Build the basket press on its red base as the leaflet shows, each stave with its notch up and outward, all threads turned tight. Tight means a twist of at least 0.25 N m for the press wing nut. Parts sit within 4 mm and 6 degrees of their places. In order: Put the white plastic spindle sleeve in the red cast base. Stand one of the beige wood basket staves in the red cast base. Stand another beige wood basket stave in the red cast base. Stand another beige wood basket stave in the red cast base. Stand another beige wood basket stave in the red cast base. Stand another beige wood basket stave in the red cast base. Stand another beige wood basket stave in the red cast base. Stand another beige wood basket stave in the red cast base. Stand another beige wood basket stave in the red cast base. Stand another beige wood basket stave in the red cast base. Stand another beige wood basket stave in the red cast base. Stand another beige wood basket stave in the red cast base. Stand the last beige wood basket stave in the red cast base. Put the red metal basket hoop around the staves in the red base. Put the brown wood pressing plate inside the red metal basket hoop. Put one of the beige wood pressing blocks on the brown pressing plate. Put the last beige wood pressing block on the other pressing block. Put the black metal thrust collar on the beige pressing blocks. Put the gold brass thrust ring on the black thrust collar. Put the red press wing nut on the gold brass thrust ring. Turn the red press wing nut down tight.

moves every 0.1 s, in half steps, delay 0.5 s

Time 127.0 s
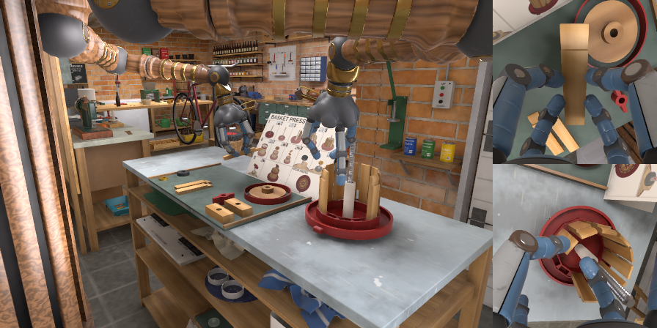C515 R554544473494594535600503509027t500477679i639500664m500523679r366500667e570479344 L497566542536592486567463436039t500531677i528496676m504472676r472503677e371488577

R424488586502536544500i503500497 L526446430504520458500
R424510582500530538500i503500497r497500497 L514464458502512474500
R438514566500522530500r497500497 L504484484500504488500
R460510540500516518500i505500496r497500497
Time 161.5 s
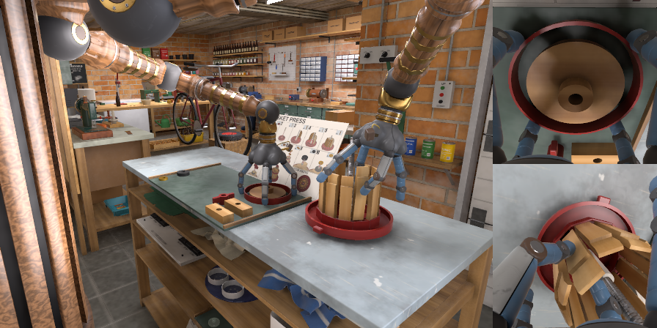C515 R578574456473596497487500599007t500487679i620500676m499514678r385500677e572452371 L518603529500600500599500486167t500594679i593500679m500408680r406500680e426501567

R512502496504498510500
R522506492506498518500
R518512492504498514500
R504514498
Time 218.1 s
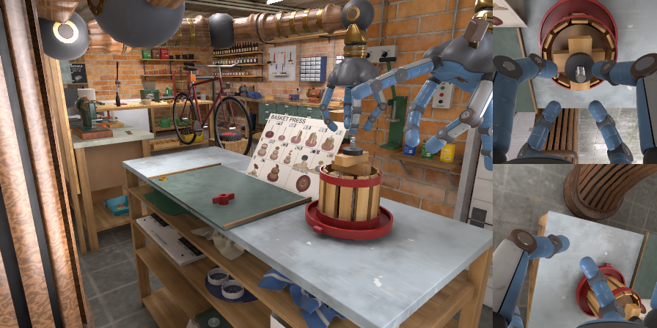C515 R576528385455589493486501599027t500476679i646500658m500523679r354500657e546436310 L573536477501600501599499486069t500544679i544500679m500456679r456500679e479467526

Lt500508497i509500493r487500490
Li508500493
hold
Lt500499500i505500496
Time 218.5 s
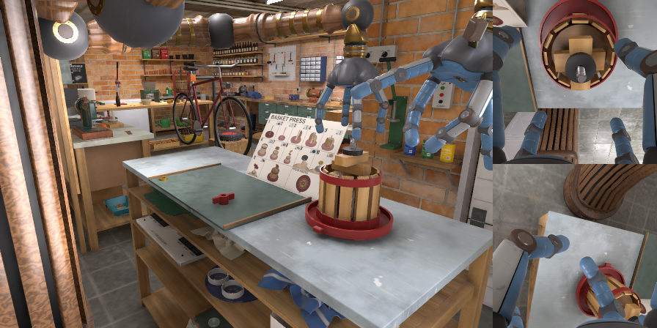C515 R575528385456589493486501599027t500476679i646500658m500523679r354500657e546436310 L573536477501600501599499486174t500598683i626500672m500405683r375500672e479467526

L490498504t500493501m500502500
L456496526t500487501m500508500
L420494550t500487500m500512500e450506572
L394492568t500491500m500511500
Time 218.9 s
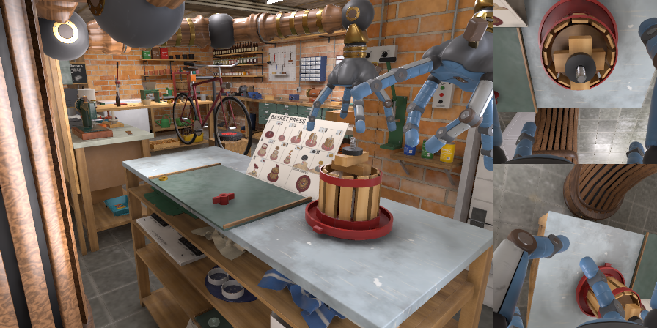C515 R575528385456589493486501599027t500476679i646500658m500523679r354500657e546436310 L573536477501600501599499486195t500611678i643500660m500391679r354500657e479467526

L382492574t500494500m500511500
L380492574t500495500m500511500
L382494572t500495500m500511500
L384502570t500494500m500511500
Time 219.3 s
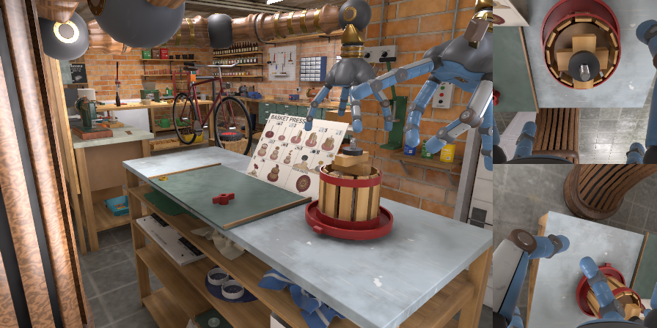C515 R576528385455589493486500599027t500476679i646500658m500523679r354500657e546435310 L567536481501600501599499486186t500601679i646500658m500396679r354500657e473467536

L386510572t500493500m500511500e400512564
L386520572t500492500m500511500e396522558
L386528572t500492500m500511500
L386538572t500492500m500511500
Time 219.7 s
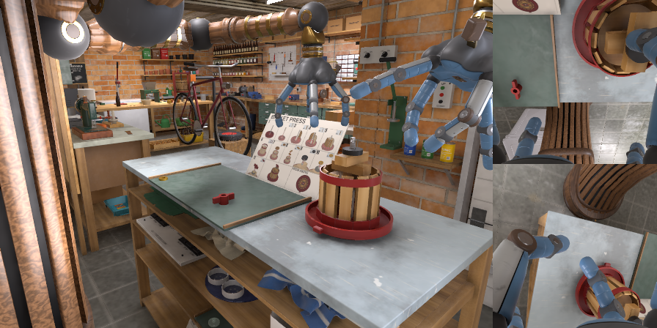C515 R575528386456589493486501599027t500476679i646500658m500523679r354500657e546436310 L542534497503600501599498486162t500592679i646500658m500410679r354500657e451466557

L388546570500500504500t500492500m500512500
L390550568t500492500m500512500
L392550566t500492500m500512500
L390552568t500492500m500512500e374534514
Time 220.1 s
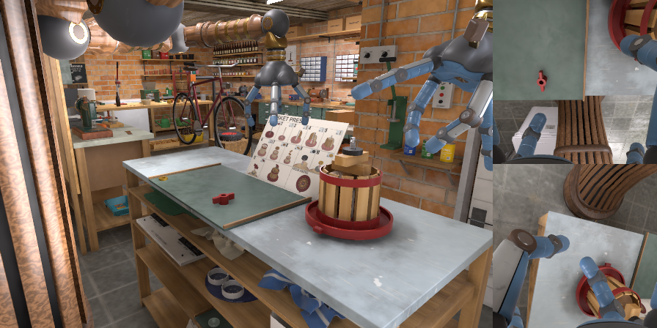C515 R575528385455589493486500599027t500476679i646500658m500523679r354500657e546436310 L518538512502600501599498486141t500584679i646500658m500423679r354500657e426470571

L390552568t500489500m500513500
L392552568t500488499m500513499
L392552568t500488500m500513494
L392552566t500488500m500513489
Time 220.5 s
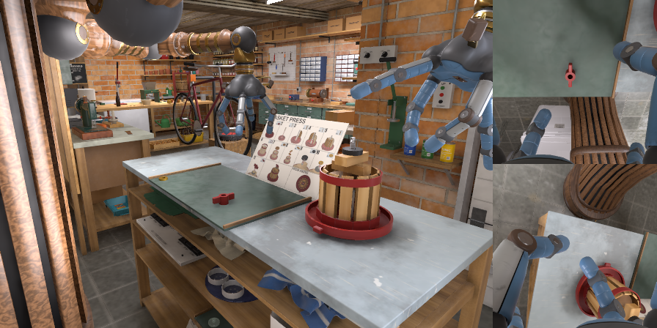C515 R575528386455589493486500599027t500476679i646500658m500523679r354500657e546436310 L494548528501600501599499486118t500574679i646500658m500437679r354500657e398475578

L392550566t500488500m500511487
L392550566t500487496m500505493e386516466
L392552568t500487491m500504493e394516460
L394552568t500489489m500502496e400514456
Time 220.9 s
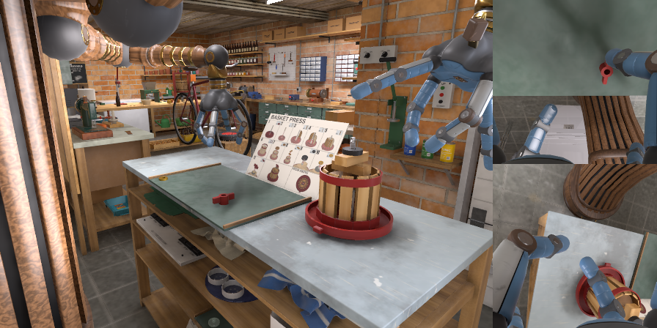C515 R575528386456589493486500599027t500476679i646500658m500523679r354500657e546436310 L468561545501600500599499486086t500559679i646500658m500453678r354500657e368481577

L394552566t500493492e410510454
L398554564t500496494e420510454
L404554560t500497496e436510458
L416560552500498502500t500498496e448518464
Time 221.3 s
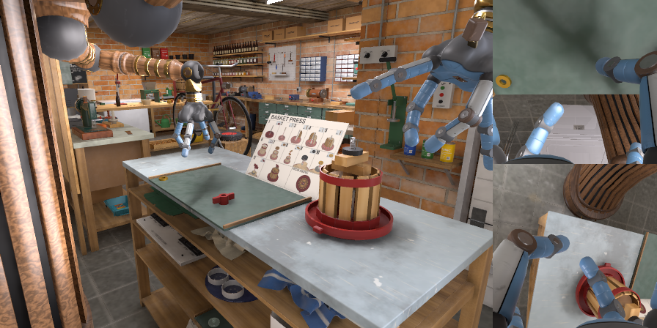C515 R575528386456589493486500599027t500476679i646500658m500523679r354500657e546436310 L447572557501600500599499486062t500546677i646500658m500464666r354500657e341484569

L430564542t500499501i499500501m500504499r501500501
L448554530t500502502i500501500m501500500r501500500
L464538520t500499499i500500499
L482518510t500499499i500500499m500498501r499500499
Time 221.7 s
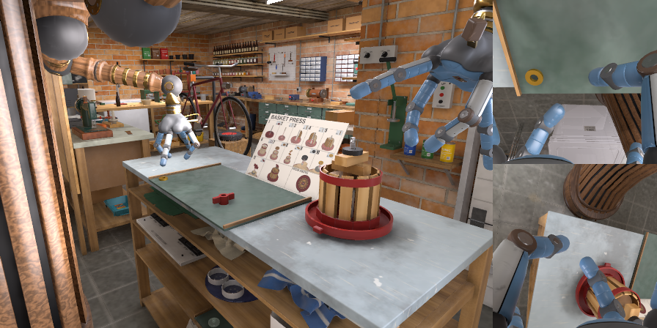C515 R575528386456589493486501599027t500476679i646500658m500523679r354500657e546436310 L424584572501600500599499486050t500536666i646500658m500466663r354500657e322487559

L494504502502500500500t500499498r495500496
Lt500500499r495500496
Li501500500
L500500498t500500499i500500501
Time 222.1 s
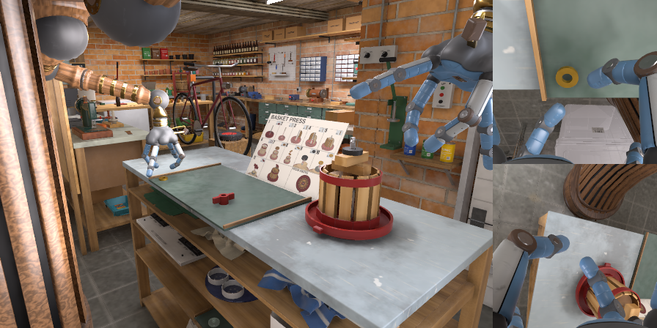C515 R575528386456589493486501599027t500476679i646500658m500523679r354500657e546436310 L411597581500600499599500486048t500535666i646500658m500467662r356500659e316491554

L500512498i500500501
L502526498
L502536498
L502538498
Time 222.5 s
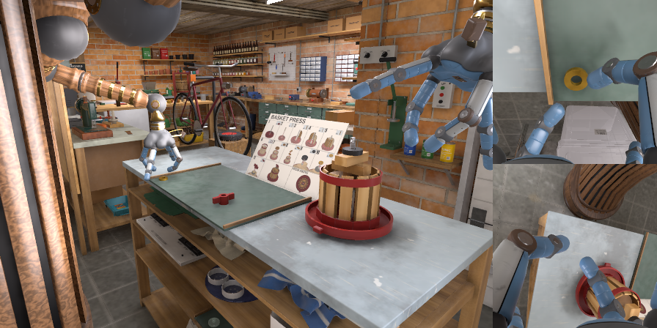C515 R575528386456589493486501599027t500476679i646500658m500523679r354500657e546436310 L409598582500600500599500486048t500534663i646500657m500466663r354500658e316491553

L500528500
L500514498
L498506498
L498504498
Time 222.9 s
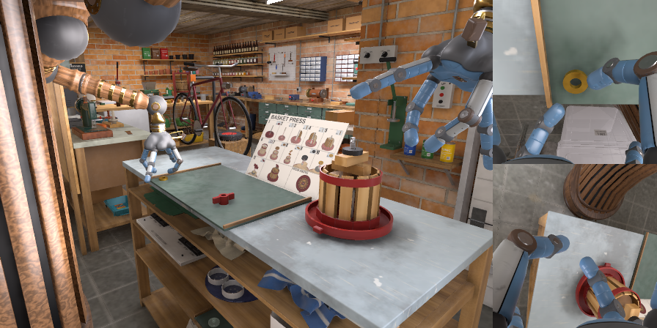C515 R575528386456589493486501599027t500476679i646500658m500523679r354500657e546436310 L410603581500600500599500486048t500534663i646500658m500466663r355500659e317494554

Lm501499501
Lt500498500m500502501
Lt500495500m500504501
hold
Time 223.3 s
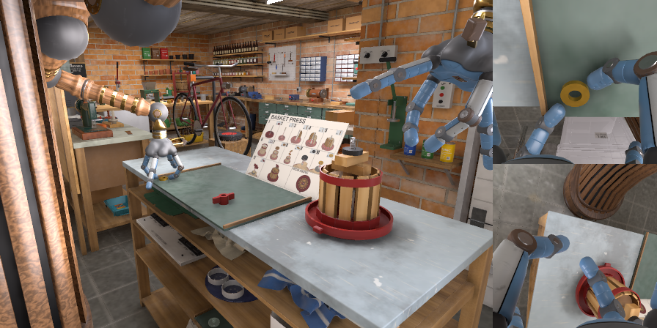C515 R575528386456589493486501599027t500476679i646500658m500523679r354500657e546436310 L410607582499600500599501486048t500534663i645500658m499467662r355500659e318496554

Lm501504500
Lt500496500m501505500
Lt500495500
Lt500495500m500505500
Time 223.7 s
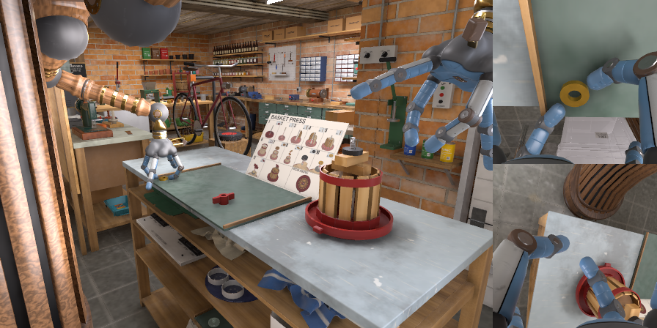C515 R575528386456589493486501599027t500476679i646500658m500523679r354500657e546436310 L410607582499600500599501486045t500532663i645500658m499468662r355500659e318496554

Lt500495500m500506499
Lt500495500
Lt500500499m501502499
Lt500499498i499500501m501504497r501500500
Lt500498497i496500504m501506496r504500503
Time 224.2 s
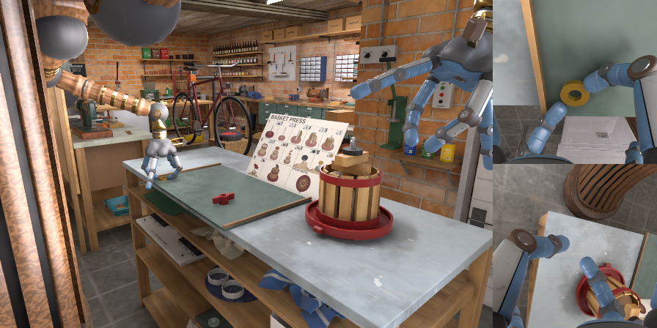C515 R575528386456589493486501599027t500476679i646500658m500523679r354500657e546436310 L410607582499600501599502486036t500526663i645500658m500470663r355500659e319496554

Lt500497498i494500505r505500504
L500498500i493500506r503500503
L500492498i494500505m501504499r501500501
L498486498i494500504
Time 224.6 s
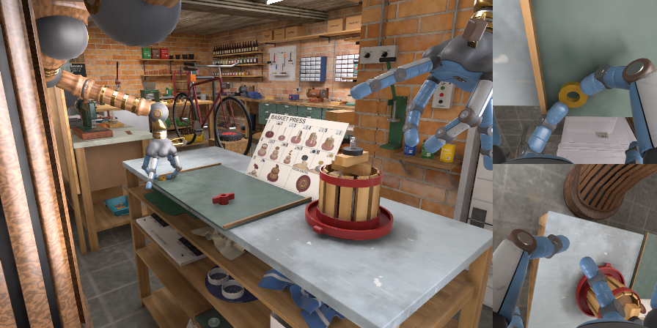C515 R575528386456589493486501599027t500476679i646500658m500523679r354500657e546436310 L410607582499600500599501486032t500524662i645500659m499472662r357500661e319496554

L498480498i496500503m499504498r502500501e494498496
L498476498t500497498i496500503m499505497r504500503
L498478498i492500505r505500503
L498486500i493500505r507500504
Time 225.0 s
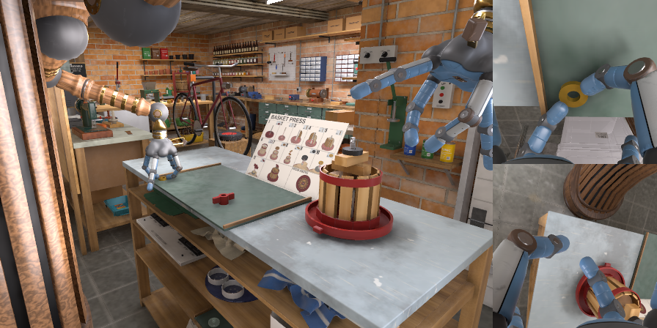C515 R575528386456589493486501599027t500476679i646500658m500523679r354500657e546436310 L410607582499600500599501486030t500523662i639500664m500473662r363500666e318496554

L500494500t500496498i495500503r505500503
Li495500503r507500504
Li498500501r508500504
L498494498i497500502m499506497
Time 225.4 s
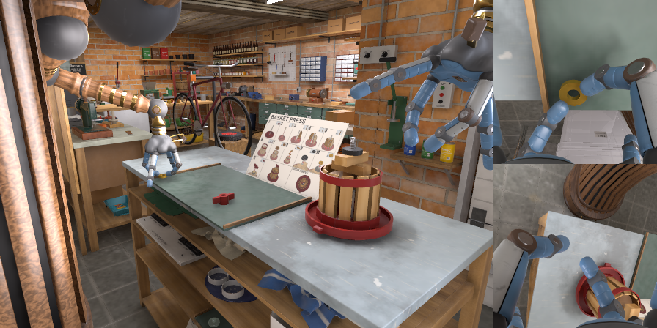C515 R575528386456589493486501599027t500476679i646500658m500523679r354500657e546436310 L410602581500600500599500486029t500522662i630500670m500474662r368500669e317494553

L498472498i497500502r506500503
L504448496r506500503
L528442480i499500500
L552446464
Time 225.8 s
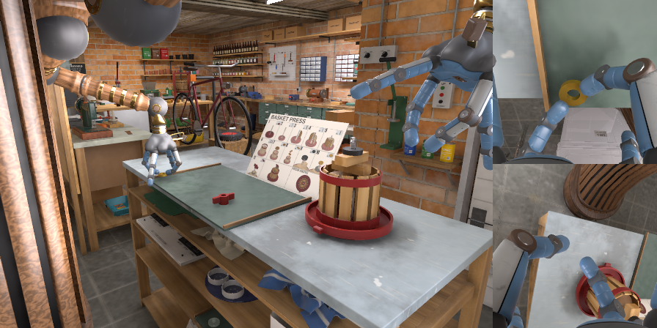C515 R575528386456589493486501599027t500476679i646500658m500523679r354500657e546436310 L410602582500600500599500486029t500522662i626500673m500474662r375500673e317494553

L572456450
L584464446i497500501r501500500e566506542
L586470442
L586468442i495500502
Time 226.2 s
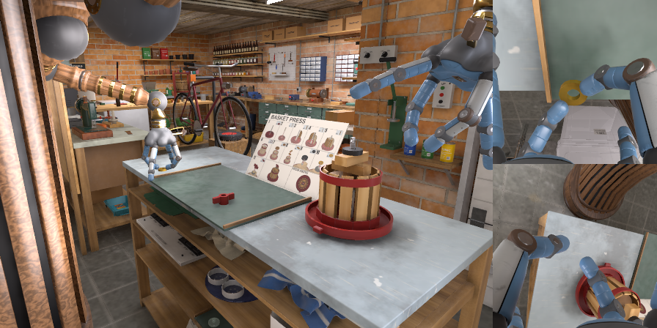C515 R575528386456589493486501599027t500476679i646500658m500523679r354500657e546436310 L413593580500600500599500486028t500522662i623500674m500474662r383500676e317489555

L584468442i495500502
L584468442
L584468442e594510534
L586468444
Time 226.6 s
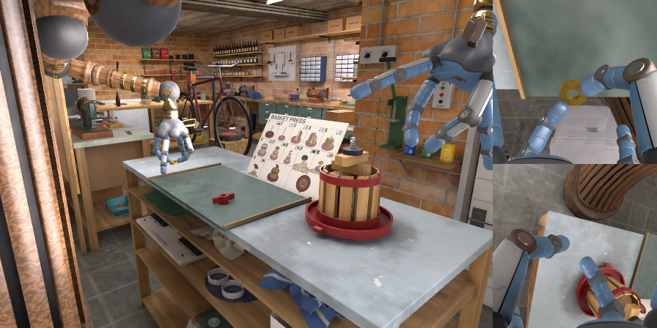C515 R575528386456589493486501599027t500476679i646500658m500523679r354500657e546436310 L431585569500600501599500486028t500522662i621500675m500474662r385500677e329488563

L586468444
L586468442
L584468442
L584468444
